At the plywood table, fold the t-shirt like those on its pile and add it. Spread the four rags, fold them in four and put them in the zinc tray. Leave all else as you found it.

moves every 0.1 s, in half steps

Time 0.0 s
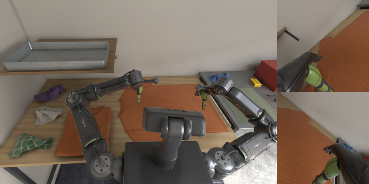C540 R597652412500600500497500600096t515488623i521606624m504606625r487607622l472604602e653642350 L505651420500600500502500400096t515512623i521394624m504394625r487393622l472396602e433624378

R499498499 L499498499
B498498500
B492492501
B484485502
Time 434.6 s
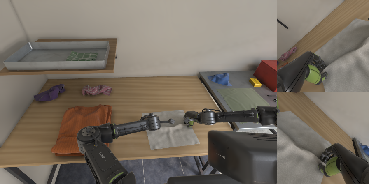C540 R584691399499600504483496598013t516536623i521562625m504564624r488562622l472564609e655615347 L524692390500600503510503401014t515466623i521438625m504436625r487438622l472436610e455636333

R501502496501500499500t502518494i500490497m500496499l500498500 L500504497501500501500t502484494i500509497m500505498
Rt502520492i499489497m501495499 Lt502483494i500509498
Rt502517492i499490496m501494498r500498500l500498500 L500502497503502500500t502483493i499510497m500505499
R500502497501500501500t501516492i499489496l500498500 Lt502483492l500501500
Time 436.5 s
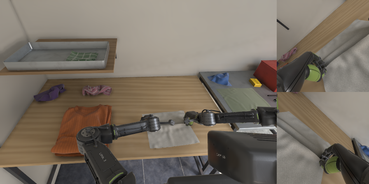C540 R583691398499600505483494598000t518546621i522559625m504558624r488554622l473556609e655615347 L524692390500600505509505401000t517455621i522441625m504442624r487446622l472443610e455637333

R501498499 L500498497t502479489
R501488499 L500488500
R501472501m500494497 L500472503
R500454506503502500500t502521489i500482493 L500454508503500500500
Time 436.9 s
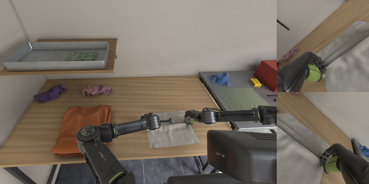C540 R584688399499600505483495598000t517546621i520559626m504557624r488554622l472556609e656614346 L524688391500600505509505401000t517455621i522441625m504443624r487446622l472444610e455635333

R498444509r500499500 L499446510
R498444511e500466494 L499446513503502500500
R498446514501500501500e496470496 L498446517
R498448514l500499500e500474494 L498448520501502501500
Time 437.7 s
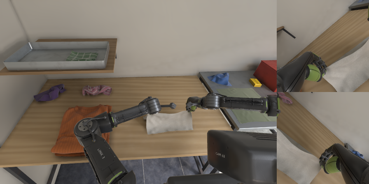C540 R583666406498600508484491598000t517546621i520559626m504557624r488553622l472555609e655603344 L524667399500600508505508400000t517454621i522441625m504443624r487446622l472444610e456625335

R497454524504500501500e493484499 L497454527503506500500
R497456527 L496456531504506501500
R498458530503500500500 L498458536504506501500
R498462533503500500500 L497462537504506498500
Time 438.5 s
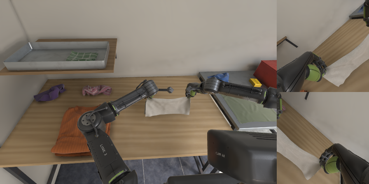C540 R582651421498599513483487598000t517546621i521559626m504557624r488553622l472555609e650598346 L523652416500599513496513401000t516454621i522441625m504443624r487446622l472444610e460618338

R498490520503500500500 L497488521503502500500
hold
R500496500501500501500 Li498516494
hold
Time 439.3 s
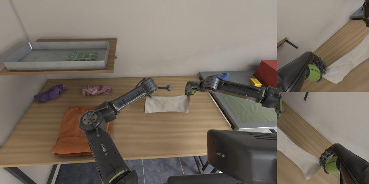C540 R582650423497599514483486598000t517546621i521559626m504557624r488553622l472555609e649599346 L522651418501599514496514401000t516454621i521441625m504444624r487447622l472445610e461618339

Li498517493
hold
hold
R500498497
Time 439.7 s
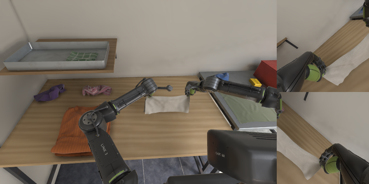C540 R582650423497599514483486598000t517546621i521559626m504557624r488553622l472555609e649599346 L522651418501599514496514401000t515454621i520441625m504444624r487447622l472445610e461618339

hold
hold
R501508496 L501508496503502500500
R501520490503498500500 L501520493
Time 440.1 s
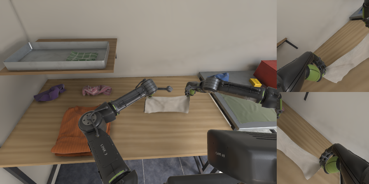C540 R582652423497599514483485598000t517546621i521559626m504557624r488553622l472555609e649599346 L522653418501599515495515401000t515454621i520441625m504444624r487447622l472445610e460619338

R500530482506496500500e511510497 L500530482506502500500
R501532472509496502500e517508493 L503534473508504500500
R503528460509498502500e525512490 L502530462508502500500
R503522454506498502500e526514489 L502522456507502498500
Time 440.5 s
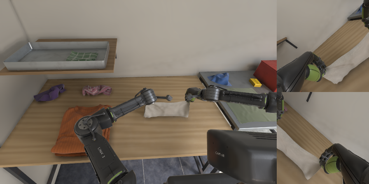C540 R582659416496598520481480596000t517546621i521559626m504557624r488553622l472555609e654601345 L523659412501598520494520402000t515454621i520441625m504444624r487447622l472445610e456623336

R503520452506498502500e523514489 L504520453506502500500
R503520452507498501500 L504520453506502500500
R503522454507498501500 L503522454507502501500
R503526457507498501500 L502526456508502500500
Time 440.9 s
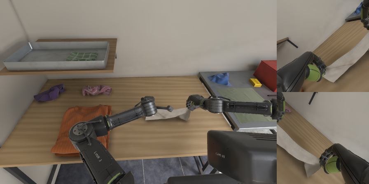C540 R583664407495597525480474595000t517546621i521559626m504557624r488553622l472555609e659604342 L523664402502597525492525404000t515454621i520441625m504444624r487447622l472445610e452627332

R503528457507498501500 L503528457507502498500e483518483
R503530457509498502500 L503530457507504498500e482514481
R502530459509496502500 L502532459508504500500
R503532460507496501500 L502534459508504500500
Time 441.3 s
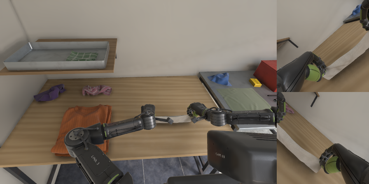C540 R583670399493595531478468592000t517546621i521560626m504557624r488553622l472555609e663610340 L524671394503595531491532406000t515454621i520441625m504444624r487447622l472445610e448631327

R503530460509496502500 L503532460508504500500
R503532460509496502500e514526494 L502532462508502500500
R503534460509496502500 L502534462508502500500
R502534462510496504500 L502536462511504499500
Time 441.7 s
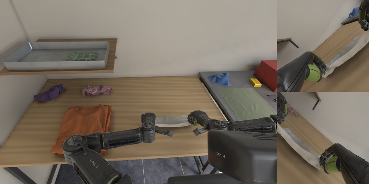C540 R584678391490592537476462589000t517546621i521560626m504557624r488553622l472555609e666616339 L524679386505593538489538408000t515454621i520441625m504444624r487447622l472445610e445637323

R502536462510498504500 L502536462511504499500
R502534462510498504500 L502534462510504498500
R503532460510496504500 L502534462510504498500
R503530460511496502500e508536491 L502532462511504499500
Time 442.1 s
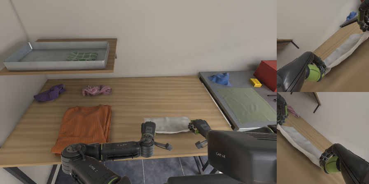C540 R585685383487589544475454586000t517546621i521560626m504557624r488553622l472555609e669626337 L525686378507589545486545412000t515454621i520441625m504444624r487447622l472445610e443644318

R502524467510498504500e501528496 L502526467511502499500
R501518477507498504500 L501516474508502500500e497514489
R501510487 L501508484
L501500496501500499500
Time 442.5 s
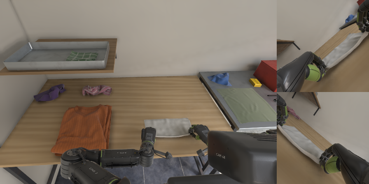C540 R585689379485587548475450583000t517546621i521560626m504557624r488553622l472555609e669630336 L525690374508587549486550415000t515454621i520441625m504444624r487447622l472445610e442648315

L500500500
hold
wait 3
R500496497 L500498497
R500496494t501518492i500483494m500495499 L500496494t503482491i500515494m500505498
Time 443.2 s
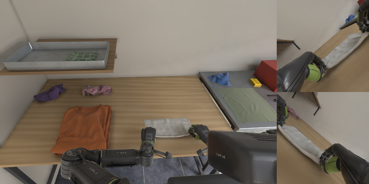C540 R585689379485587547475450583000t517546621i521560626m504557624r488553622l472555609e669630336 L525690375508587549486550414000t515454621i520441625m504444624r487447622l472445610e442648315

R501496493t500511495i500487495m500497499r500502500l500502500 L501496493t502488495i500512496m500503499r500499500l500499500
R501496493t498497500i500496498m500502500r500506500l500506500 L501496493499500501500t500503500i500503498m500498500r500494500l500494500
R501494493499500499500t497487503i499501499m500506501r500508500l500508500 L501494493t499512503i499497500m500495501r500493500l499492500
R501494493t497484503i499504499m500507501r500508500l501507500 L501492493497500500500t499515503i499495500m500494501r500492500l500494499
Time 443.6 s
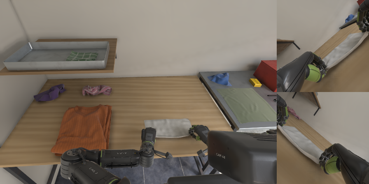C540 R585688378485587547475451583001t516542622i521558625m504558624r488558621l472560609e669630336 L525689373508587549486549414002t515458622i521442624m504441624r487442622l472440610e442648315

R501492493499500499500t498484502i500507500m500507501r500507500l500507500 L498492493497500500500t499515502i500492501m500493501r500492500l501493500
R501490493496500499500t499491501i500506501m500505501r500506500l500506500 L498492493497500500500t500508500r500494500l501494500
R501490496496500499500t500495500i500505501m500505500r500505500l500506500 L500492494494500500500t500505500i500495500m500495500r500494500l500493500
R501490496494498498500t500495500i500505500m500506500r500506500l500506500 L500490494494502500500t500504500i500496500m500495500r500495500l500494500
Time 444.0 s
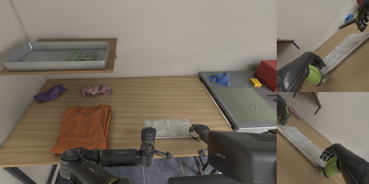C540 R585687377486588545475453585024t515527624i521566626m504566625r488567621l472569609e670629335 L525688372508588546486547413024t515472624i521434625m504434625r487434622l473432609e442646315

R502488494493498496500i500505500r500505500l500505500 L500486494493504502500t500505500i500495500m500495500r500495500l500495500
R504484496491496498500t500496500i500504500m500504500r500504500l500504500 L497484495492504503500t500505500i500495500m500495500r500495500l500495500
R504484496491494498500t500496500i500504500m500504500r500504500l500504500 L496484496490504502500t500505500i500495500m500496500r500495500l500495500
R505482497490494496500t501495500i500505500m500505500r500505500l500505500 L497482497489506501500t500505500i500495500m500495500r500495500l500495500
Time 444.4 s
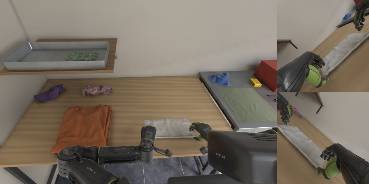C540 R586685376487591539471459586035t514522624i521572625m504572625r487573622l472575609e672624334 L524685371508591540482541410036t515478624i521427625m504428625r487427622l472425609e440643315

R506480500488492495500t501495500i500505500m500505500r500505500l500505500 L496480499487508502500t500505500i500496500m500495500r500496500l500496500
R504478504488490495500t500495500i500505500m500505500r500505500l500505500 L495476503489508503500t500505500i500496500m500495500r500495500l500496500
R506474508488490495500t500495500i500504500m500504500r500504500l500504500 L492472509489510503500t500505500i500496500m500496500r500496500l500496500
R506468511488488495500t500495500i500505500m500504500r500504500l500504500e508454485 L491468510487512502500t501505500i500495500m500496500r500495500l500495500
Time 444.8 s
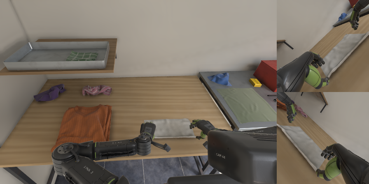C540 R587680377488595530464468588048t515516624i521578625m504578625r487579622l472581609e674618331 L523681372508595531476532409047t514484624i521422625m504422625r487421622l472419609e438636315

R508464515488486495500t500495500i500505500m500504500r500505500l500504500 L488464513486514504500t501505500i500495500m500496500r500495500l500495500
R508464518487484494500t500495500i500505500m500505500r500505500l500505500 L488462516488516505500t500505500i500495500m500495500r500495500l500495500
R508470515490486494500 L492468515489514503500
R505474512493490496500 L494476510493510502500
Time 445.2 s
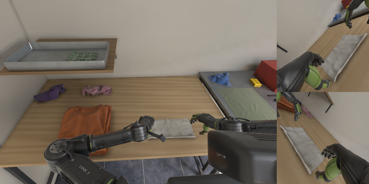C540 R589673380489597520454477586059t515510624i521584625m504584625r487584622l472587609e675608328 L521674375508597521465523409059t515490624i521416625m504416625r487415622l472413609e437628314

R503486505e502494494 L496486504
Le501490501
L500498497499500499500
hold
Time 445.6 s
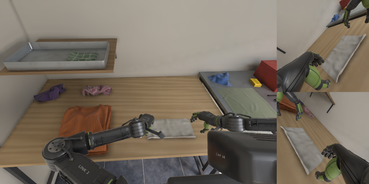C540 R589672381490598518452479585060t515510624i521584625m504584625r487585622l472587609e675607327 L521672376508598519463521410060t515490624i521416625m504416625r487415622l472413609e436626313

hold
R497498497499492499500 L505498507499506501500
R493496496499486499500t500499500i500501500m500501500r500501500l500501500 L509496516499514501500t500501500i500499500m500499500r500499500l500499500
R488496495499478499500e497496500 L516494525497522503500
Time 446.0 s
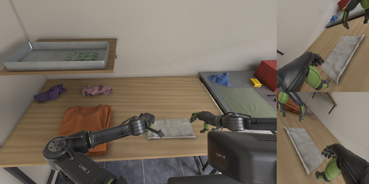C540 R588672381489598517447480583060t515509624i521584625m504585625r487585622l472588609e675606327 L522672377509598518458520411060t515491624i521416625m504415625r487415622l472412609e437625315

R486496495497472497500t500498500i500501500m500501500r500501500e499500501 L520492531496528502500t500502500i500499500m500499500r500499500
R483496495496468496500r500501500e495500506 L523492534496530502500t500501500
R478496494496468496500i500501500m500501500r500501500e491498510 L523494534497530503500t500501500i500499500m500499500r500499500
R476496494497468497500 L525496533497532503500
